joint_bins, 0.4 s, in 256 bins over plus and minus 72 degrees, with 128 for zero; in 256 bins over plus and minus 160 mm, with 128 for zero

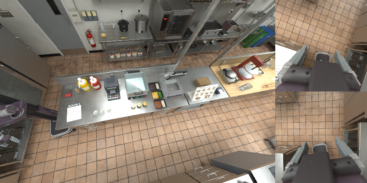R joints -4 5 8 139 -23 4 27, 392 -170 354, 42 1 -91, 0 -100 -1, 94. L joints -3 0 16 135 -16 5 19, 391 174 355, 42 0 -91, 0 -100 0, 94. Torso joints 952. Base. Camera 774 1363 1540, -39 21 -90, 36 93 6

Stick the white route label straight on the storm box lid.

128 128 128 128 128 128 128 255 128 128 128 128 128 128 128 254 128 227 121 133
